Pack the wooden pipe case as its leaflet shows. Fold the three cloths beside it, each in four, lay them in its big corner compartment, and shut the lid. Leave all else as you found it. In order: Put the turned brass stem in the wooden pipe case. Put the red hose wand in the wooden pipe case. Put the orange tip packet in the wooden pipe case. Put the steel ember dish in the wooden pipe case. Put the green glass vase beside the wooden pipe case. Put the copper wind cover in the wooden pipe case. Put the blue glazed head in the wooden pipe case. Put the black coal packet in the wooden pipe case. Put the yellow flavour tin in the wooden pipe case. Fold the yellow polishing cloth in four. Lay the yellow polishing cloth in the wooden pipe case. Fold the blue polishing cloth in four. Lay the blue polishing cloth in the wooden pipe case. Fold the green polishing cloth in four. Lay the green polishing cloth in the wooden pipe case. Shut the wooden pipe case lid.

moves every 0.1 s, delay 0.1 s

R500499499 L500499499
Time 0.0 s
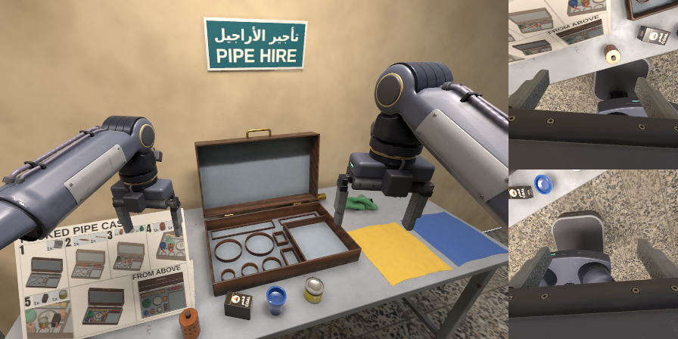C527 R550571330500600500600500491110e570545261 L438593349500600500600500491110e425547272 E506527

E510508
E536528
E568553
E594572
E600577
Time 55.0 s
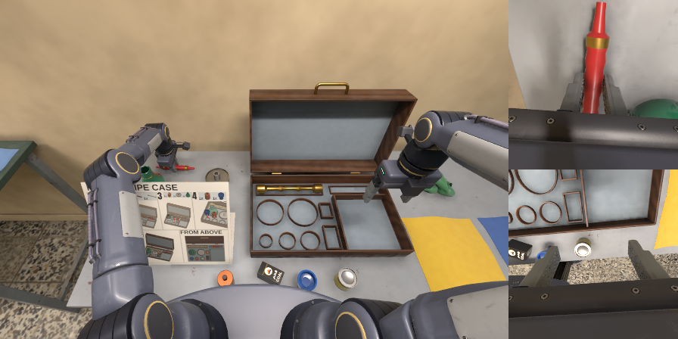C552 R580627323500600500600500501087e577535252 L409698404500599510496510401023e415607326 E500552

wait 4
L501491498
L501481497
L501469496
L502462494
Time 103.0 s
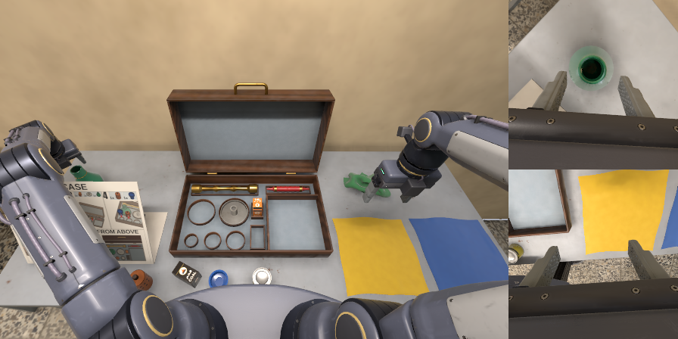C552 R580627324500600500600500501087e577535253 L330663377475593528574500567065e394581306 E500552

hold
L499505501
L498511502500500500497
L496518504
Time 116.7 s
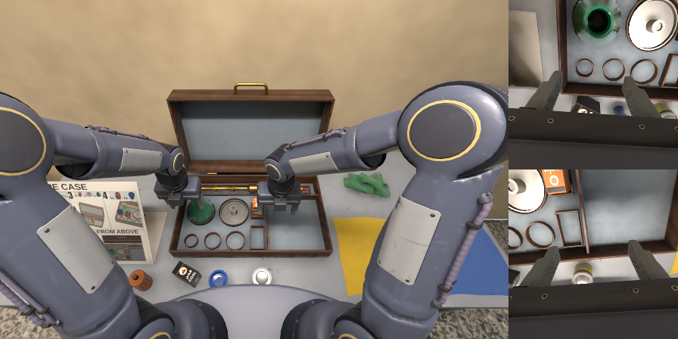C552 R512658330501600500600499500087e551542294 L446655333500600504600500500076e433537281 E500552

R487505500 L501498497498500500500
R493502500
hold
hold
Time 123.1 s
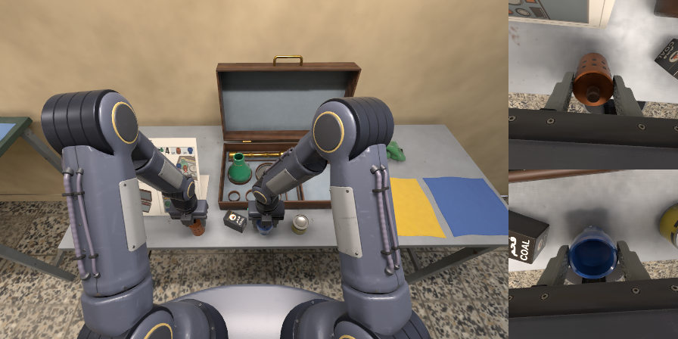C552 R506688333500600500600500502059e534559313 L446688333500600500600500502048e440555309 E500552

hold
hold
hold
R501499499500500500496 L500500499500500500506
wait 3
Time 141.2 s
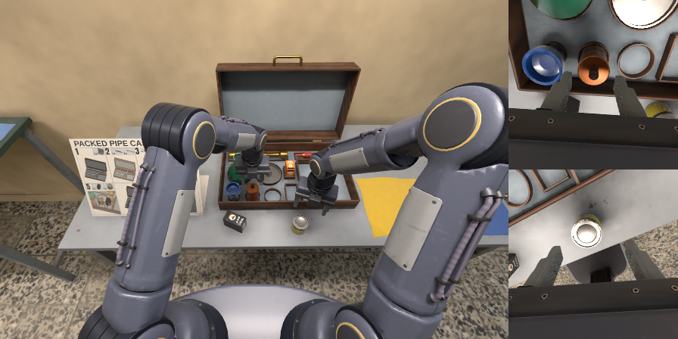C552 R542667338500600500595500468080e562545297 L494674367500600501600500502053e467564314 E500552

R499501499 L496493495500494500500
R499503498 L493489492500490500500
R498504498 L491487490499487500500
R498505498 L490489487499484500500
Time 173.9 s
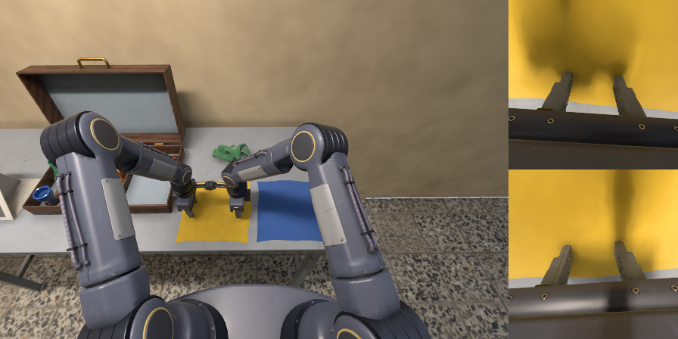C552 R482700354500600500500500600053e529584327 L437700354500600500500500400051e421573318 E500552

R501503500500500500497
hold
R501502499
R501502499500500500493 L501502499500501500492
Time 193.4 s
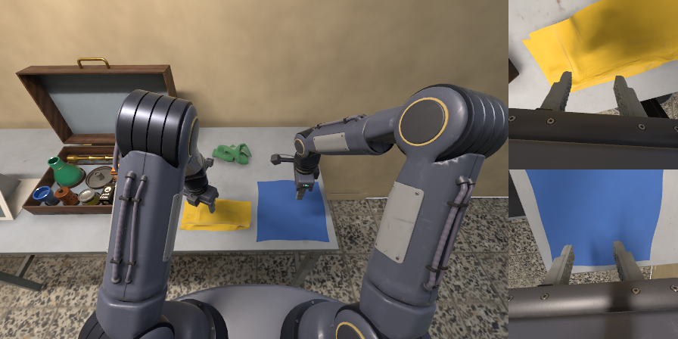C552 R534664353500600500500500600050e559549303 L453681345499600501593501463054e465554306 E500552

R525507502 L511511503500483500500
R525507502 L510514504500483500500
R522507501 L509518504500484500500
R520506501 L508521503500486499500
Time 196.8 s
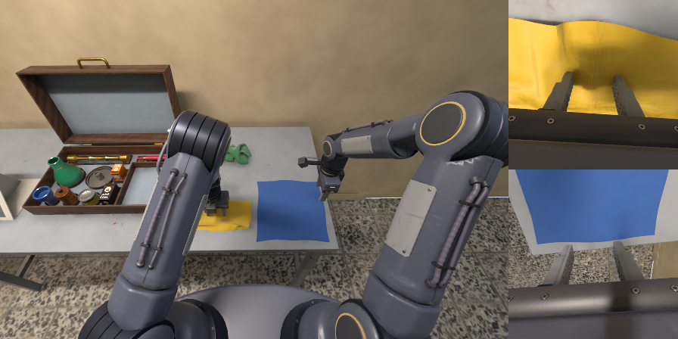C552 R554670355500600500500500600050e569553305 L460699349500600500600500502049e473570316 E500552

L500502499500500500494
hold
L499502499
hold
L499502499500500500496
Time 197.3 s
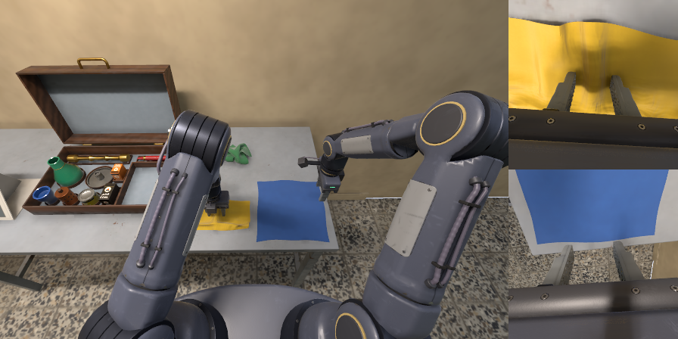C552 R554670355500600500500500600050e569553305 L460699349500600500600500501044e473570316 E500552

hold
hold
hold
L499502499500500500494
hold
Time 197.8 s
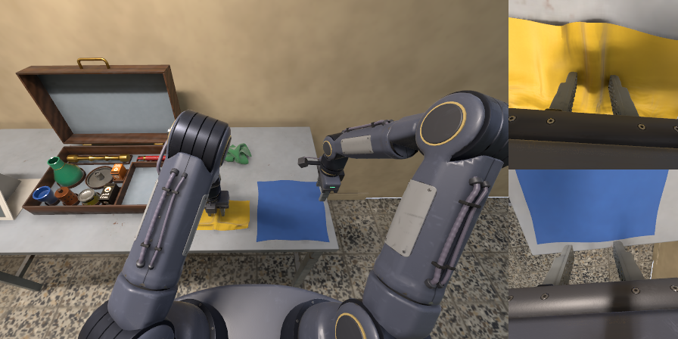C552 R554670355500600500500500600050e569553305 L460699349500600500600500501040e473570316 E500552

L499503499
hold
L499502499500499500495
hold
L499502499500500500500
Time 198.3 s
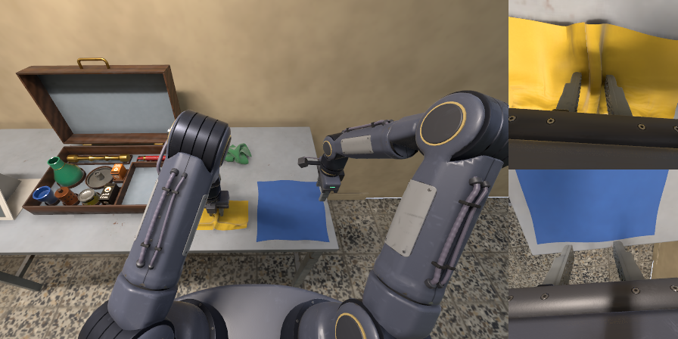C552 R554670355500600500500500600050e569553305 L460699349500600500600500502029e473571317 E500552

hold
L499502499500500500494
hold
hold
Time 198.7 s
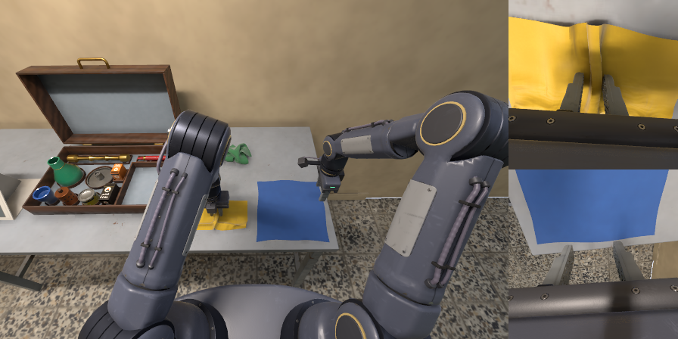C552 R554670355500600500500500600050e569553305 L460699349500600500600500502024e473571317 E500552

hold
L499503499500500500495
hold
L500502498
hold
L499502499500500500494
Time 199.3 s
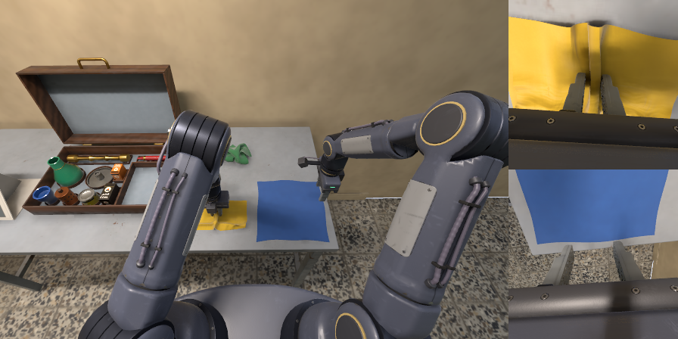C552 R554670355500600500500500600050e569553305 L460699349500600500600500502019e473570316 E500552

hold
hold
hold
L499503499500500500493
L499502499500500500493
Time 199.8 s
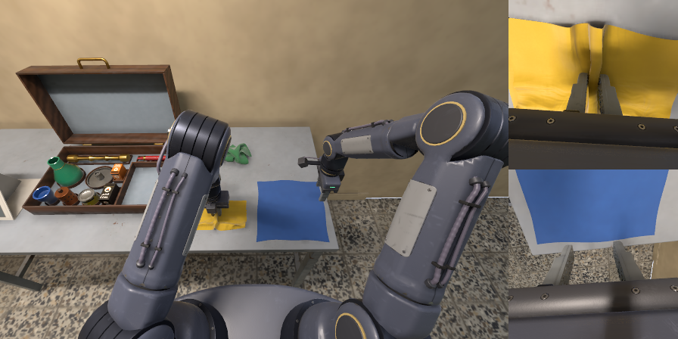C552 R554670355500600500500500600050e569553305 L460699349500600500600500502010e473570317 E500552

L500502498500500500495
L500502499500500500495
hold
hold
hold
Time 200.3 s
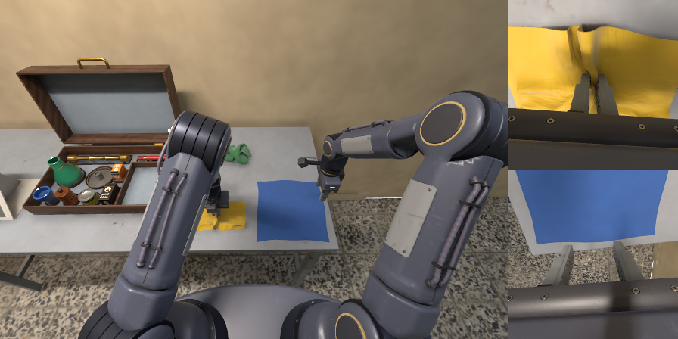C552 R554670355500600500500500600050e569553305 L460699349500600500600500502008e473571316 E500552

L499503498
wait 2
L499497499
L499493499
L499487499
L500482498
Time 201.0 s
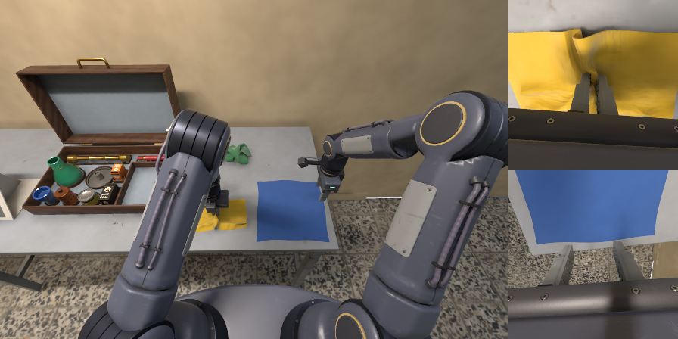C552 R554670355500600500500500600050e569553304 L460697349500600500600500502008e473568315 E500552

L500478499
L499476500
L499474500
L498474500
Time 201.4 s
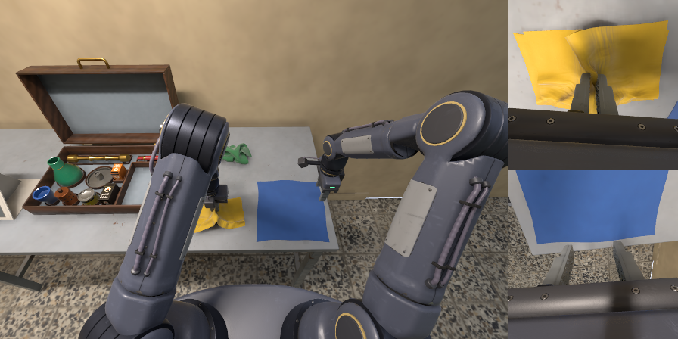C552 R554670355500600500500500600050e569553304 L460689349500600500600500502008e474564311 E500552

L497475501
L496475503
L497475504
L496475504
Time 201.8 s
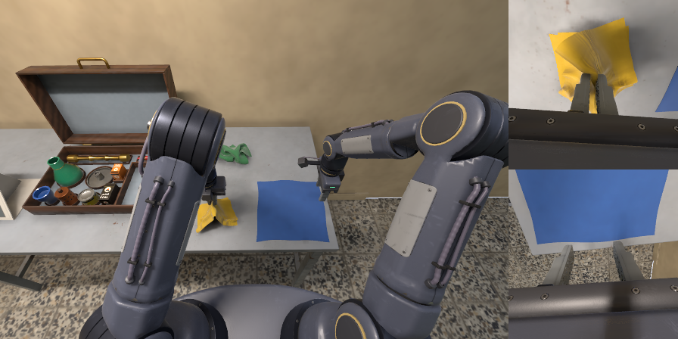C552 R554670355500600500500500600050e569553304 L459677350500600500600500502008e473556305 E500552

L496475504e500490490
L495475504e500491490
L495475505e499492491
L495476505e497492492
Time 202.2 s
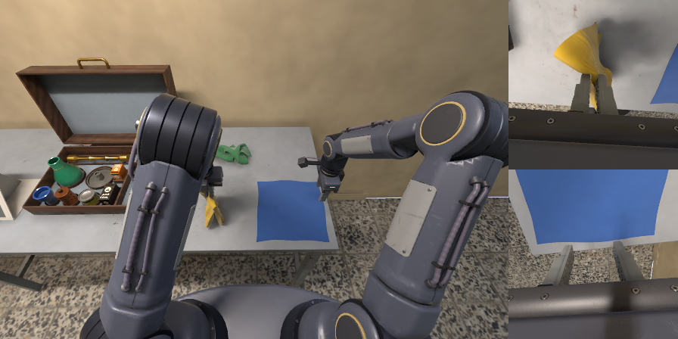C552 R554670355500600500500500600050e569553305 L457667352500600500600500502008e473552300 E500552

L495478504e497493493
L497481503e497495494
L497484502e498496495
L497486502e498497496
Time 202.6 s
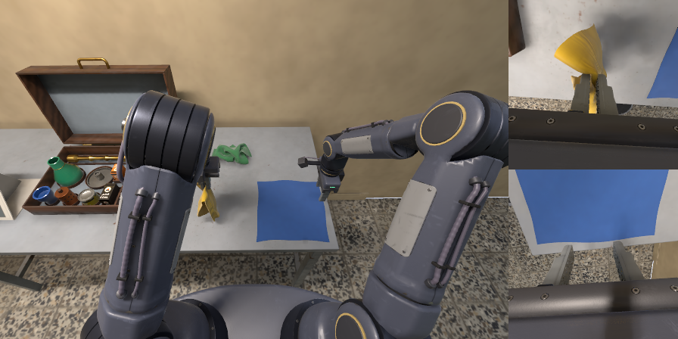C552 R554670355500600500500500600050e569553305 L456659354500600500600500502008e472549297 E500552

L498490502e499498498
L498493501e499499499
L499496500
hold
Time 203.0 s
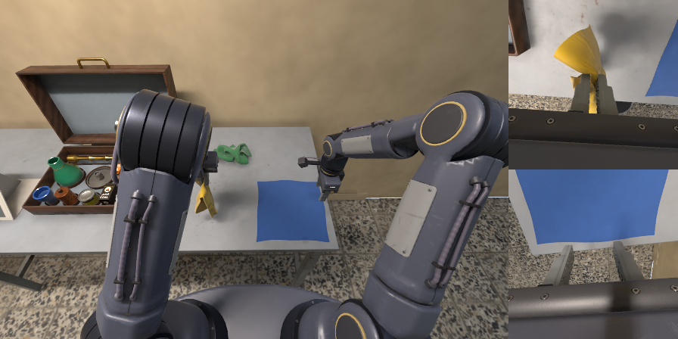C552 R554670355500600500500500600050e569553304 L455656355500600500600500502008e471548296 E500552

hold
hold
hold
hold
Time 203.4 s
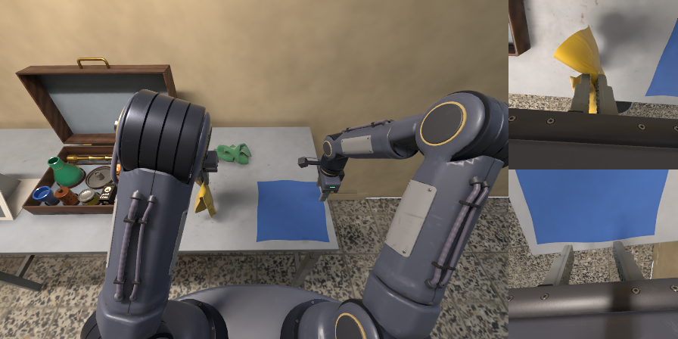C552 R554670355500600500500500600050e569553304 L455656355500600500600500502008e471548296 E500552

hold
hold
hold
hold
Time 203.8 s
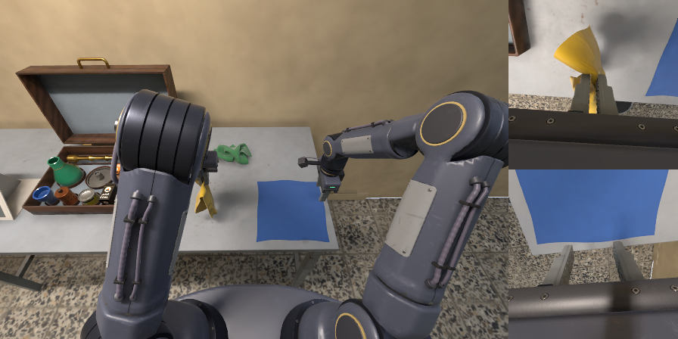C552 R554670355500600500500500600050e569553304 L455656355500600500600500502008e471548296 E500552

hold
hold
hold
hold
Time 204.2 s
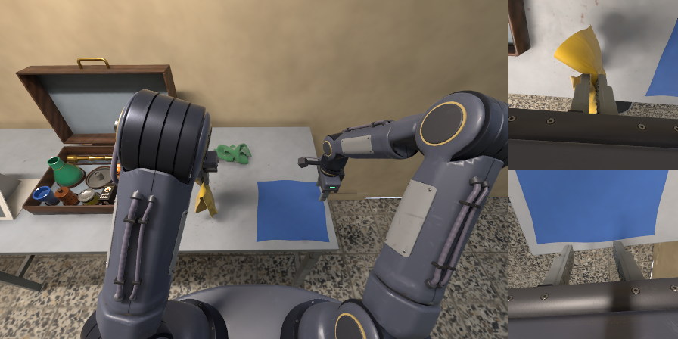C552 R554670355500600500500500600050e569553304 L455656355500600500600500502008e471548296 E500552

hold
hold
L497499502
L494499505
L491500508
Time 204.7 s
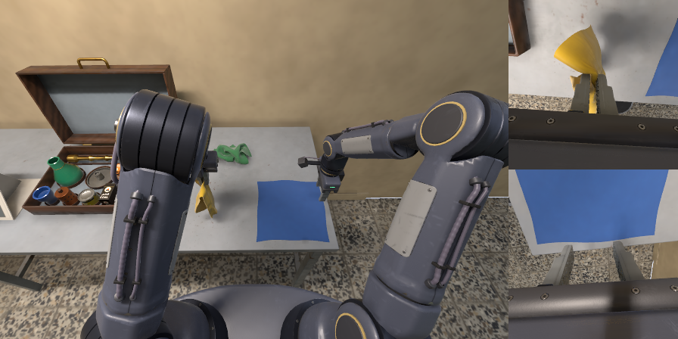C552 R554670355500600500500500600050e569553305 L455656355500600500600500502008e471548296 E500552

L488500511
L486500514
L484500516
L484501516
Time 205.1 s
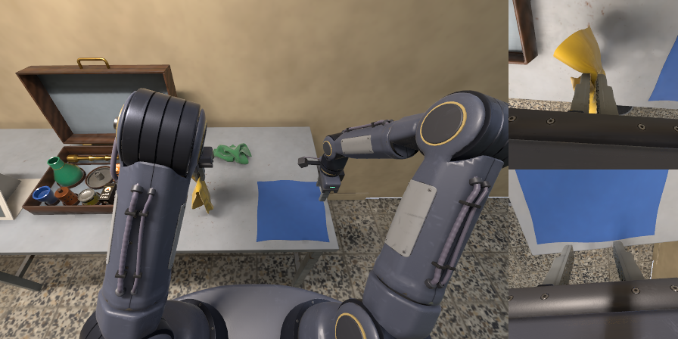C552 R554670355500600500500500600050e569553304 L450656361500600500600500502008e467551301 E500552

L485501516
L485500517501500500500
L484500517
L484500516
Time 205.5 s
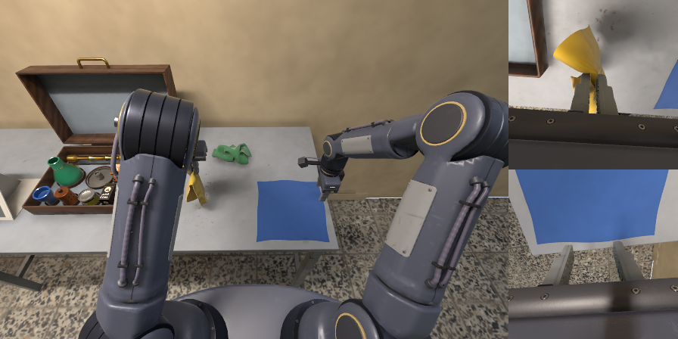C552 R554670355500600500500500600050e569553304 L443656368500600500600500502008e464555307 E500552

L485500516
L484500516
L484501515e493513514
L482502512e492513513
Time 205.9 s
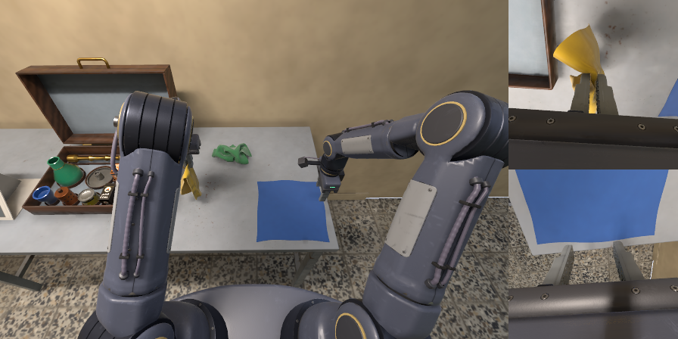C552 R554670355500600500500500600050e569553304 L438657374500600500600500502008e461558310 E500552

L480502509e490511511
L479504505
L478505502
L478506500
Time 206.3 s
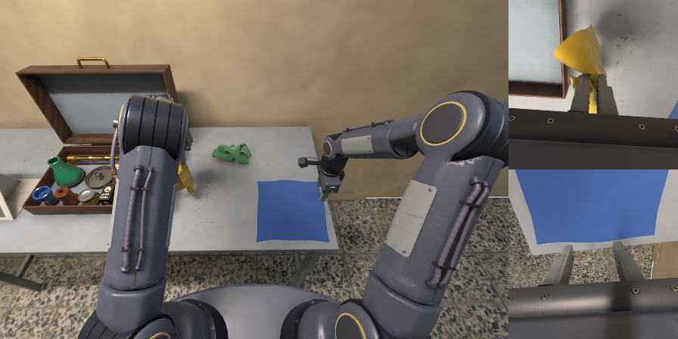C552 R554670355500600500500500600050e569553304 L430658379500600500600500502008e457562315 E500552

L478505499
L478505499
L478506499
L478507498500500499500
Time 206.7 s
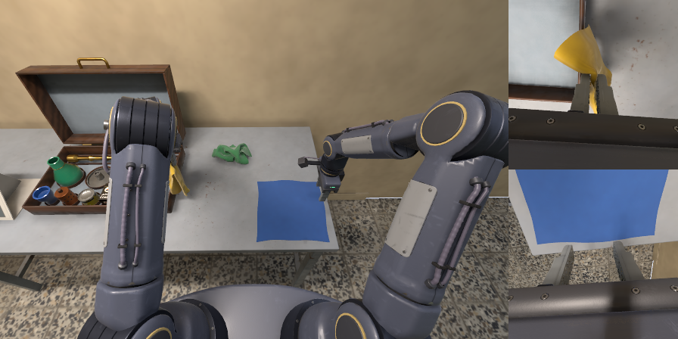C552 R554670355500600500500500600050e569553304 L420661379500600500600500502008e450564317 E500552

L479508498
L479508499500500498500
L479508499
L480508499501500498500
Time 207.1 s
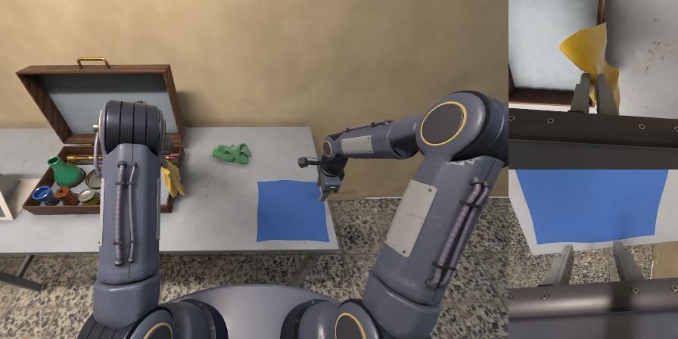C552 R554670355500600500500500600050e569553304 L412664379502600500600498502008e445567319 E500552

L480509499501500498500
L479509499500500498500
L480510499500500498500e486514507
L481511499500500498500
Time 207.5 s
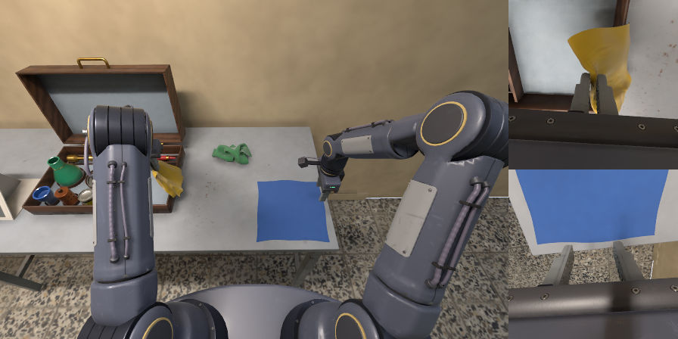C552 R554670355500600500500500600050e569553304 L402668378505600500600495502008e436572321 E500552

L482512499500500497500
L482513498500500497500
L483513498501500497500
L484513499501500497500
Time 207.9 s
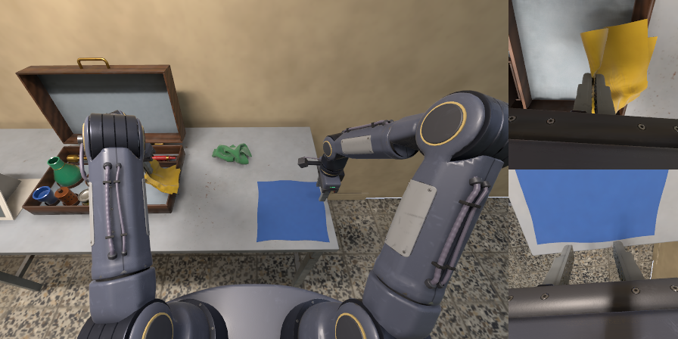C552 R554670355500600500500500600050e569553304 L396673378509600500600491502003e431576323 E500552

L484513499500500496500
L483514499500500496500
L483514499500500497500
L484514499501500497500
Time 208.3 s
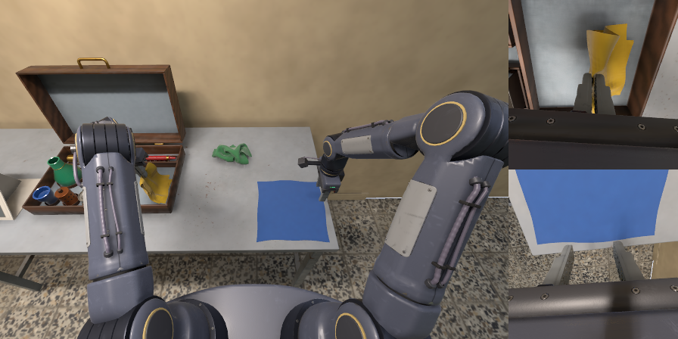C552 R554670355500600500500500600050e569553304 L388680378514599500599486502003e421585324 E500552

L485514499501500496500
L484514499500500496500
L484514499500500497500
L486513499500500497500
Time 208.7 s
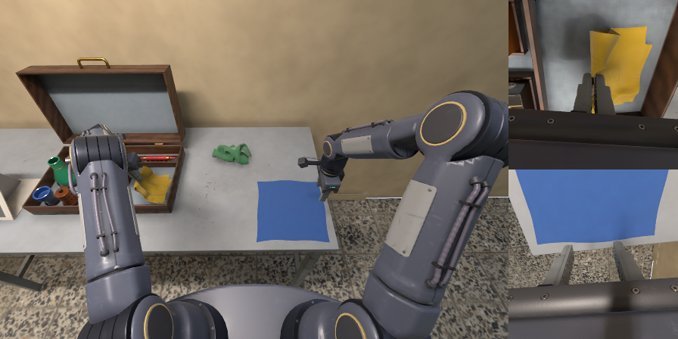C552 R554670355500600500500500600050e569553304 L382685378519598500598481502003e415592324 E500552

L489511499500500497500
L491509499501500498500
L492507499501500498500
L494505499
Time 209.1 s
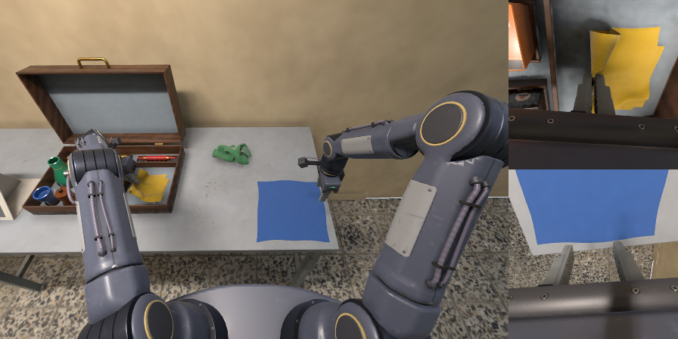C552 R554670355500600500500500600050e570553304 L376691378523597501597477501003e409601323 E500552

L496504499500500499500
hold
hold
hold
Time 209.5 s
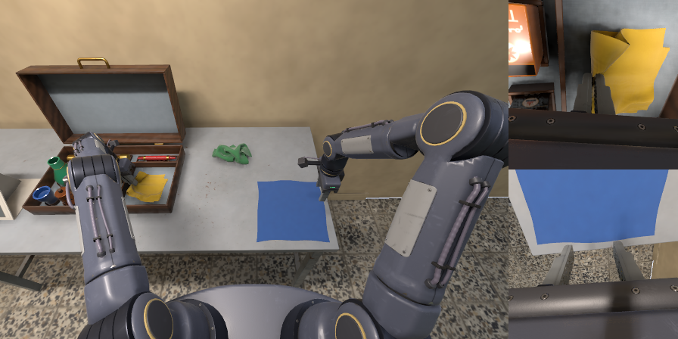C552 R554670355500600500500500600050e570553304 L375693378524597501597476501003e407604322 E500552

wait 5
L501499499500500500519
hold
hold
hold
hold
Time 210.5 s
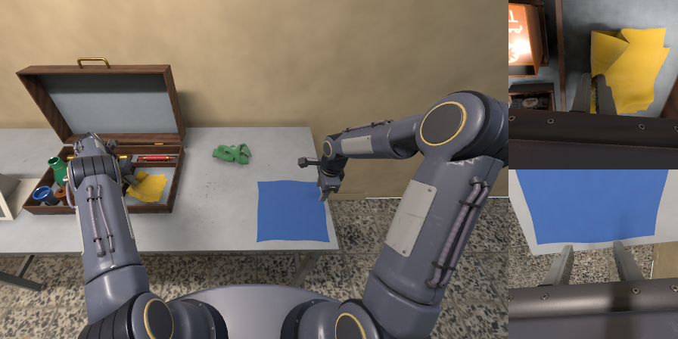C552 R554670355500600500500500600050e569553304 L375693378524597501597476501013e407604322 E500552

hold
hold
hold
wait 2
L501497498
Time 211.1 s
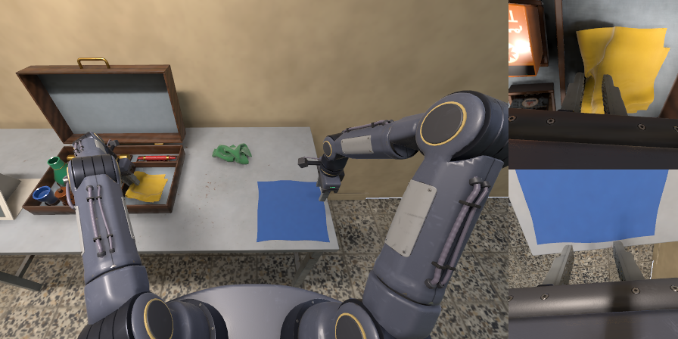C552 R554670355500600500500500600050e569553304 L375693378524597501597476501022e407604322 E500552

L499491498
L497483499
L497473498500500501500
L500467496500502502512
